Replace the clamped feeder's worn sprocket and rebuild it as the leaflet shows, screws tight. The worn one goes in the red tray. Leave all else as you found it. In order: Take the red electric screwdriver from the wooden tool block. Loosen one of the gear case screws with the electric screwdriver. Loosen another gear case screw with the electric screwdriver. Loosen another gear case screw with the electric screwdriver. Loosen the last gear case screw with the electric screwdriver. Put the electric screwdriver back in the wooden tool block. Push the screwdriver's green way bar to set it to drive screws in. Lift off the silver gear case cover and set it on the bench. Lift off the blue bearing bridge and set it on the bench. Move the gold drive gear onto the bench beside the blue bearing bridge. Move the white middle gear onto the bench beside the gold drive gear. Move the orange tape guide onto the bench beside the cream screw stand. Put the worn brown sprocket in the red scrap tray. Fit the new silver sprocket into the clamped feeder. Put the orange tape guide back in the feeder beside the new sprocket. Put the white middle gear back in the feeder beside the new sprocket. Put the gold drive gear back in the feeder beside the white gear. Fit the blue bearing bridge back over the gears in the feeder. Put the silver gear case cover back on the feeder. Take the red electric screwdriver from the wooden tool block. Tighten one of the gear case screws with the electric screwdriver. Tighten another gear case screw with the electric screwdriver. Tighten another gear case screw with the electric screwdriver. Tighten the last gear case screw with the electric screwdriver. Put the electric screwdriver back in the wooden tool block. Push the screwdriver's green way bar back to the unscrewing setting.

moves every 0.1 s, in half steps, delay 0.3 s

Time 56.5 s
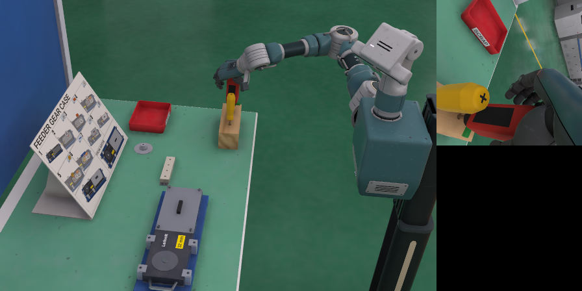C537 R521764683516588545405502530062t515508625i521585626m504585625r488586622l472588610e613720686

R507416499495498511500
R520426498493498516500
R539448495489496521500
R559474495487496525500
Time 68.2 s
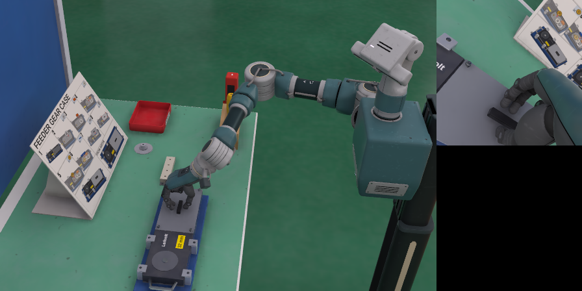C537 R481793561500600500401500512024t514527624i524567625m506566625r490540566l478539560e541727632

R506500496
R504500495
Rt502498500
R503500497t500505500i500496501m500494500
hold
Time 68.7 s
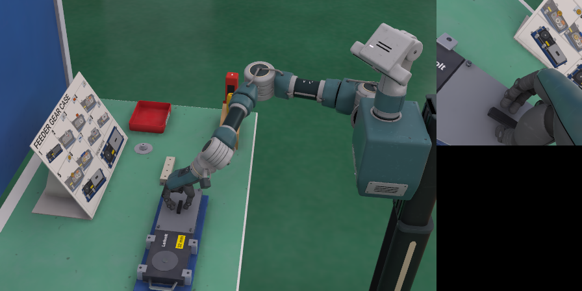C537 R481793560500600500401500512024t515528625i524567625m506566626r490540566l478539560e541727632

Ri500495500m500494500
Rt500506500i500493500m500494500
Rt500505500i500493500m500494500
Rt500506500i499494500m500499500
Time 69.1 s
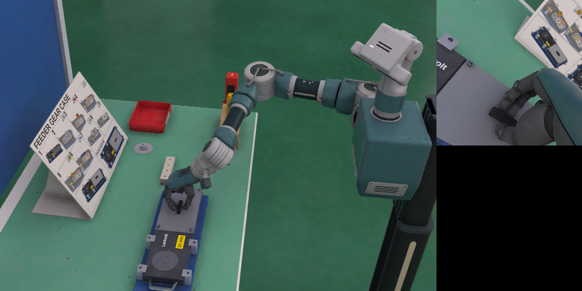C537 R481793560500600500401500511016t515531625i524563626m506561626r490540566l478539560e541727631

Rt500502499i499497499m500498499
Rt501510496i499495498m500495497r500500499l501500499
Rt502518493i498491496m499490495r500500497l501500497
Rt502523491i498488495m499488494
Rm499489495r500500497l501500497
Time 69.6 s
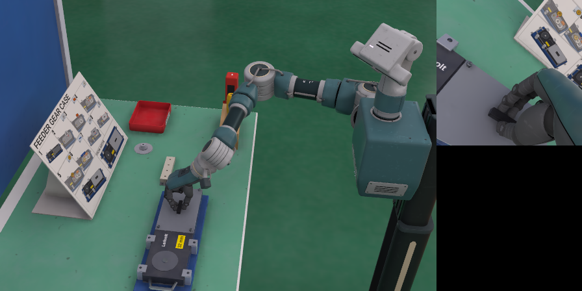C537 R481792560500600500401500512009t515534625i524558626m506559626r490540566l478539560e541726632

Ri498489496r500500497l500500497
hold
Rr499500497l500500498
Rr499500497l500501498
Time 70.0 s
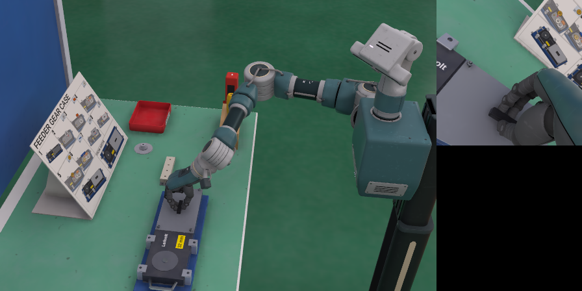C537 R481793560500600500401500512007t515535624i524557625m506557625r491540563l479539557e541727632

hold
Rr500501497l500501498
R503500497
hold
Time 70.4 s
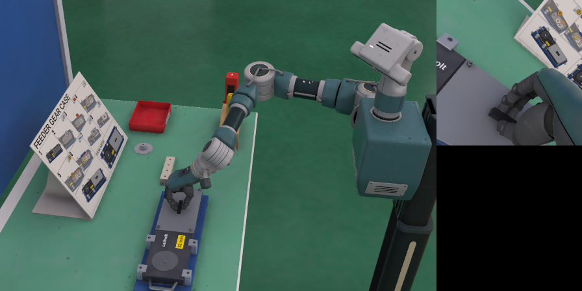C537 R481793560500600500401500512007t515535624i524557626m506557625r490540559l479540554e541727632

Rr500501499l500501499
R503500497
hold
R503498497r500501499
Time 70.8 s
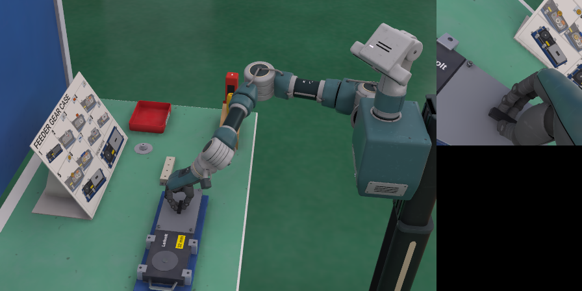C537 R481793560500600500401500512007t515535624i524557626m506557625r490541557l478541552e541727632

R503496499
R503492499
R503488499
R502488496
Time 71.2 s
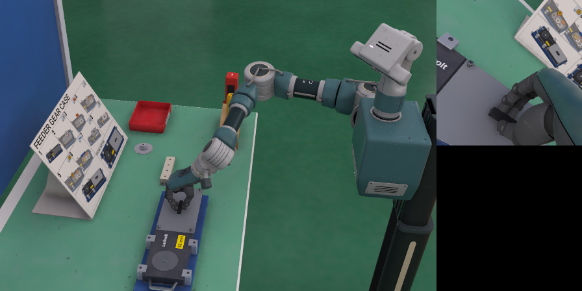C537 R481793560500600500401500512007t515535624i524557626m506557625r490542556l478542551e541727632

R502486496
R503484497
R503484499
R501486498
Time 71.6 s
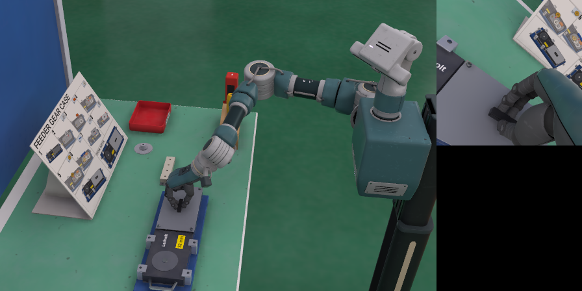C537 R481791560500600500401500512007t515536624i524557626m506557625r490542556l478542551e541726632

R501490498
hold
hold
R514498519
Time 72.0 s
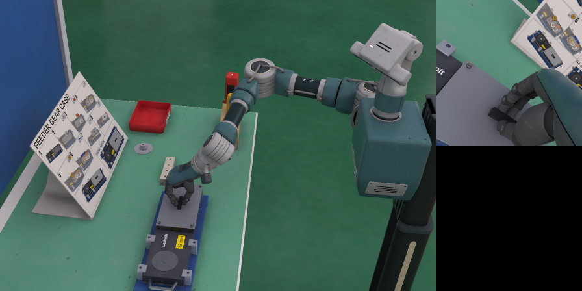C537 R481788560500600500401500512007t515536624i524557626m506557625r490542556l478542551e541724632

R525498542
R536498564
R542498575
R544500578
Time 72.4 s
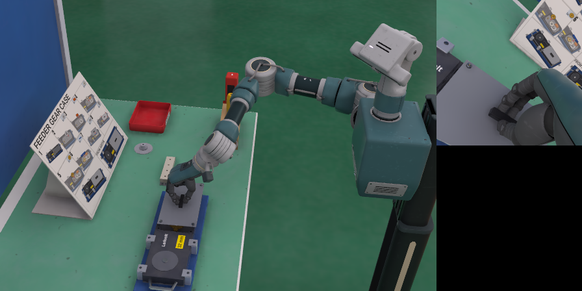C537 R483788563500600500401500511007t515536624i524557626m506557625r490542556l478542551e542724634

R545500576
R545498576502500501500
R545498576
R547500577
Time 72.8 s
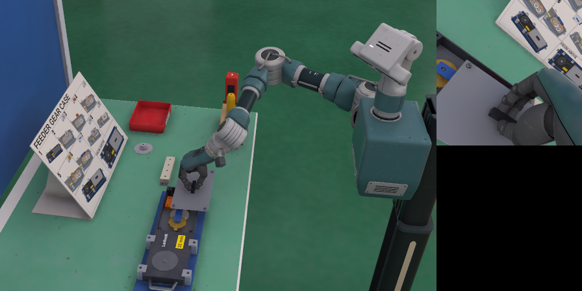C537 R492788580500600500401500512006t515536624i524557626m506557625r490542556l478542551e550723649

R544500578500502500500
R544498578
R545500576
R543506571502500501500
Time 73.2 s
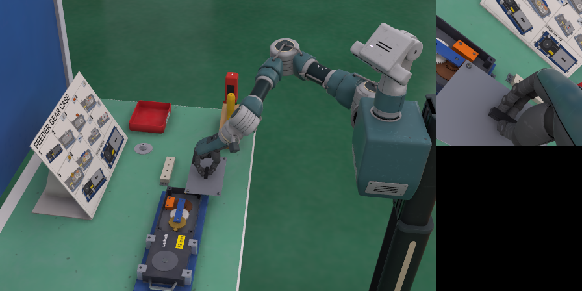C537 R502788597499600500401499512006t515536624i524557626m506557625r490542556l478542551e564723665

R536514562e571504538
R525528542e547504523
R513540521
R506546507
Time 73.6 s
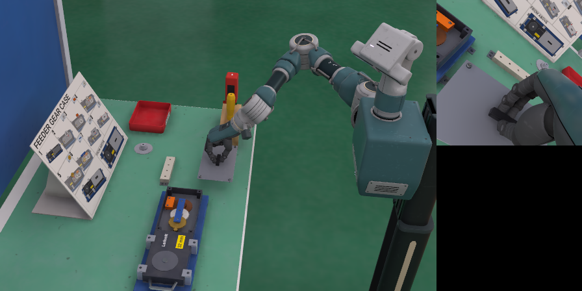C537 R511789614498600500401498512006t515536624i524557626m506557625r490542556l478542551e581723677

R504546502
R503538499
R502526496
R502516496
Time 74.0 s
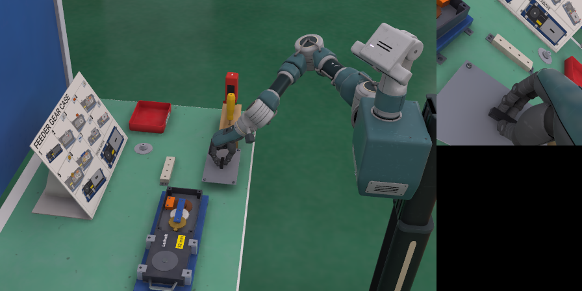C537 R513798618498600501401498512006t515536624i524557626m506557625r490542556l478542551e587726679

R501512498
R501510498
R503508499t502516495i498491497m499492497r500501500
R503504497t501506499i499497499m500497499r500501500
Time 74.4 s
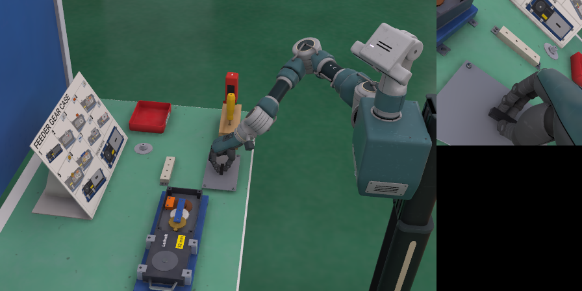C537 R514803618498600500401498512006t515536624i524557626m506557625r490542556l478542551e586729679

Rt500499500i500501500m500501500r500499500
Rt500499500i500501500r500499500
Rt500498500i500502500m500502500
Rt500497500i500502500m500502500
Rt500494500i500507500m500506500r500500501l500499501
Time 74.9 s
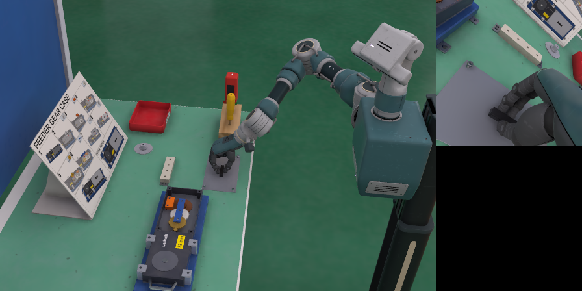C537 R514805618498600501401498512009t515534625i524559626m506559626r490542556l478542551e585729679

Rt500492500r500498503l500500503
Rt500492500m500504499r500499506l500499503
Rt500493500i499501499r500499504l501497504
Rr500500503l501498504
Rr500500502l501499504
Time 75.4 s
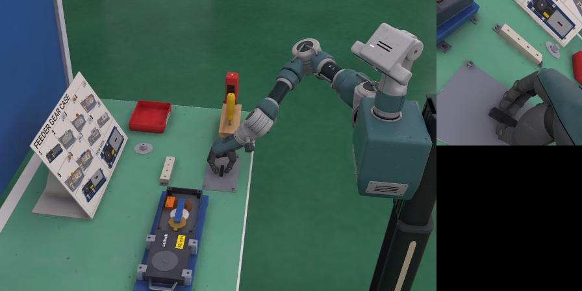C537 R514805618498600501401498512020t515529624i524565626m506565626r490541558l478541553e585729679

R501500498r500500502
Rr500500502
Rt500499501r500500502l500500501
R501498498r500500502l500500501
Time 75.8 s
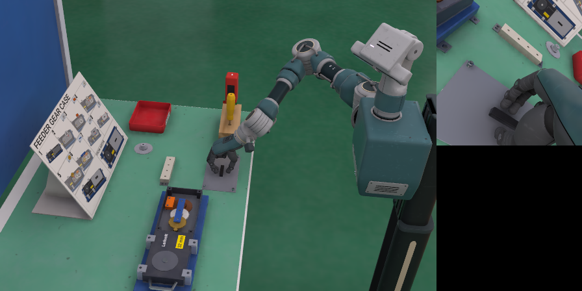C537 R514805618498600501401498513025t515525624i523565625m506565625r490540563l479539558e585729679

R503488499t500500501
R503478499
R501470498t500503500
R502470496
R502478496
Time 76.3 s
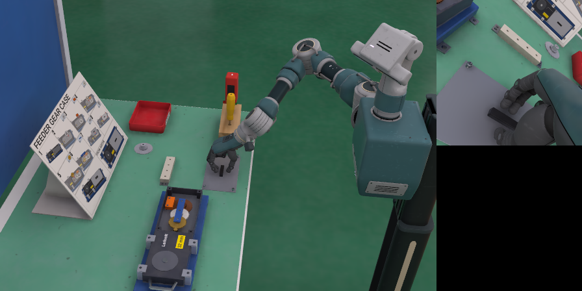C537 R514804618499600500401499513026t515525625i523565625m506565625r490540565l479539559e586729679

R501484498
hold
hold
hold
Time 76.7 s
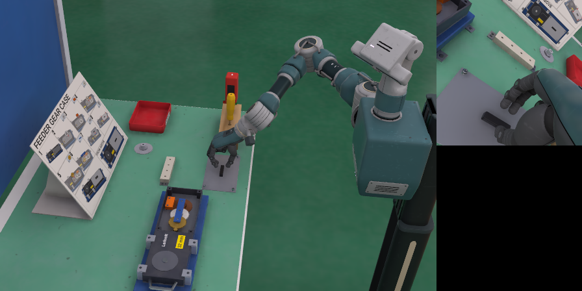C537 R514798618498600501401498513023t515527625i523565625m506565625r490540565l479539559e587727679

Ri500502501m500499500
Rt500491502i499512503m499493496
Rt500477502i497524503m499479476
Rt500467499i495530499m500478459
Rt500470497i495528496m501488461
Rt500481496i494517495m501500475
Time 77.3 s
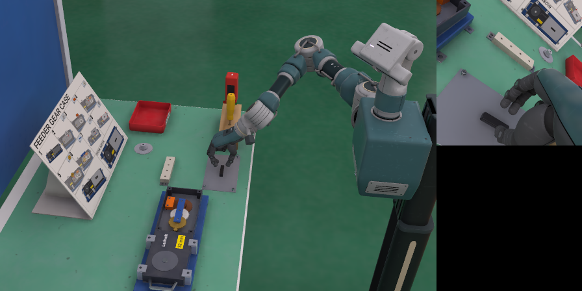C537 R514798618498600501401498512025t515526625i523569626m506563624r490540565l479539559e587727679

Ri496508498m500501489
Rm500500495
hold
hold
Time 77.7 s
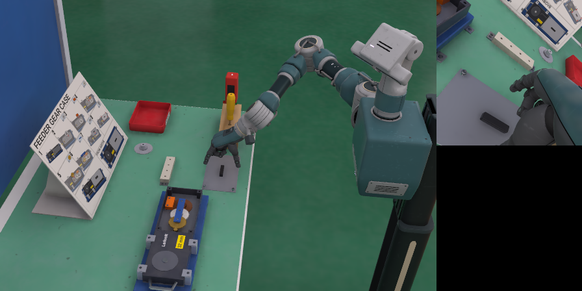C537 R514798618498600501401498512068t515491624i517604624m506543579r490540565l479539559e587727679

R498480490t500510502i500489502
R490466478t500515501i500483500
R476470450t500515498i500484496e451486477
R461484424t500512493i500488489e422490459
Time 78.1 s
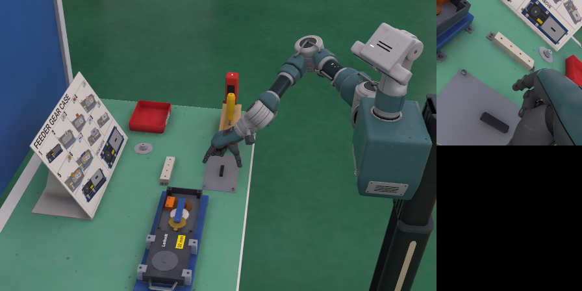C537 R514798618498600501401498512071t515488623i515606624m506543574r490540565l479539559e587727679

R452494409t500511486i501489484e407496442
R452498405501500498500t501510486i501489488
R453498403t501510489i501490493
R453498403t502512495i501491499
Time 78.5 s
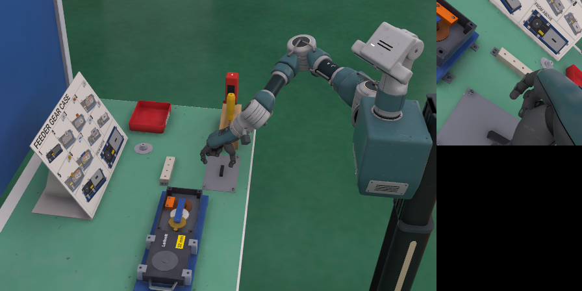C537 R508792609498600500401498512044t515505622i515585620m506543574r490540565l479539559e576724674

R452498405t500504498i500499499
R450498404498498499500t500501499i500499500
R452498405t500501500i500498500
R454500410
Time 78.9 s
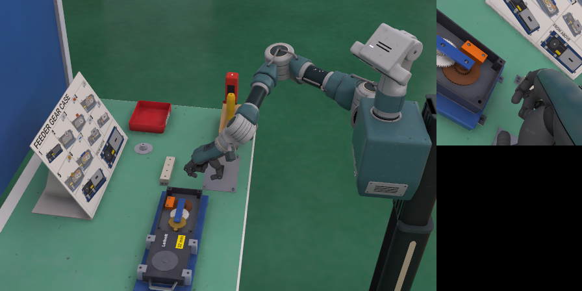C537 R497792588500600501401500512023t516519607i517572608m506543574r490540565l479539559e557725658

R463502425t500503500
R472506444t500503499i500497499
R484512467t500507497i501493497m500500497r500500498l500501498
R494514484t500500499i500499500m500501500r500500501l501500500
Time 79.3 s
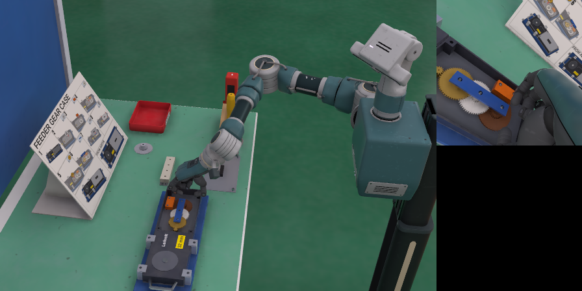C537 R486793568501600500401501512019t517522607i517569608m506543574r490540565l479539559e545727640

R500510496t501500501i500502501m500500501l500500501
hold
Rt500500501
hold
